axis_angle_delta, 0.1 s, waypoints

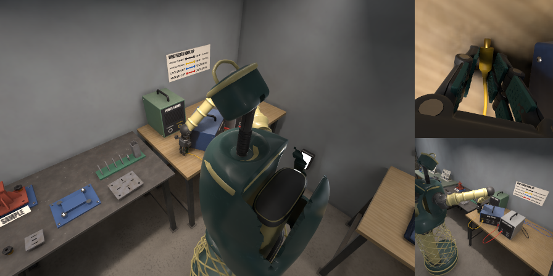R 684 -243 25, 15 2 -99, 10 -100 -1, 25. Base. Camera -216 487 1124, 51 -57 -64, -74 -68 1

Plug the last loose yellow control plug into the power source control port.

position: 0.0 0.0 -0.5; rotation: -0.80 -0.47 0.37 0.5
base: 0.0 0.0 0.0
